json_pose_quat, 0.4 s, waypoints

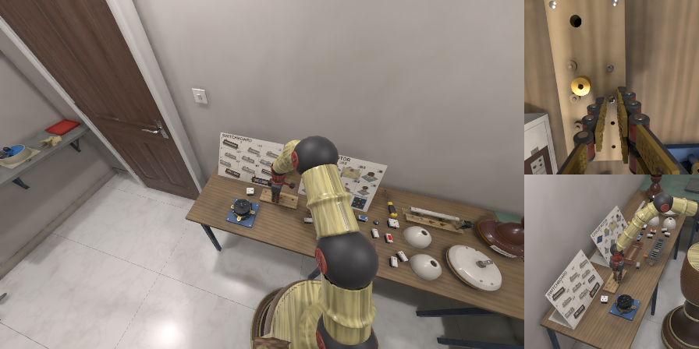R 632 153 49, 0 0 -100, -98 21 0, 13. Base. Camera 57 199 958, 64 4 -77, 7 -100 0
{"arm": {"position": [0.632, 0.153, 0.049], "rotation": [0.001, 0.627, -0.779, 0.000], "gripper": 0.013}, "base": [0.000, 0.000, 0.000]}

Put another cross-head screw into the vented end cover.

{"arm": {"position": [0.632, 0.154, 0.049], "rotation": [0.001, 0.628, -0.778, -0.005], "gripper": 0.000}, "base": [0.000, 0.000, 0.001]}
